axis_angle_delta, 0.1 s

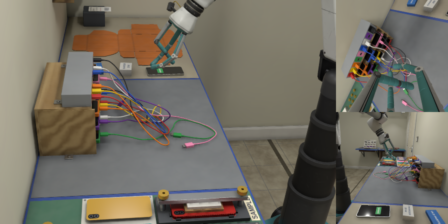R 481 -344 1044, 51 -20 -84, -78 31 -55, 40, tips 0 53 154, 9 5 200, -15 3 199. Base. Camera 1068 762 1596, -44 -74 -50, -87 48 5

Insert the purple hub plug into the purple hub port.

position: 0.0 0.0 0.0; rotation: 0.38 0.81 0.46 0.1; gripper: 4.5; index: 0.6 0.4 0.0; middle: -0.1 0.8 0.2
base: 0.0 0.0 0.0
